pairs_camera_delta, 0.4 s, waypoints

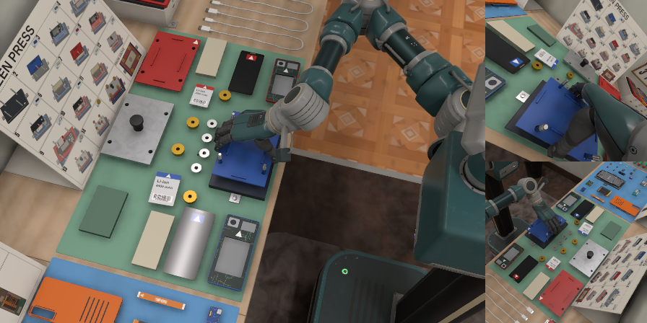R 10 -19 1167, -2 50 87, -97 -23 10, 96, tips 16 -17 120, 21 114 119, 4 113 122, -12 113 118, -28 106 101. Base. Camera 1051, 2 -49 -87

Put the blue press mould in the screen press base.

position x=-1 y=+10 z=+19 rotation rx=+0.8 ry=+0.4 rz=-0.2 thumb thumb_x=-3 thumb_y=+13 thumb_z=+3 index index_x=+0 index_y=-8 index_z=+3 middle middle_x=+1 middle_y=-6 middle_z=+2 ring ring_x=+1 ring_y=-6 ring_z=+2 little little_x=+0 little_y=+1 little_z=+0 | base forward=+0 left=+1 turn_left=+0.0
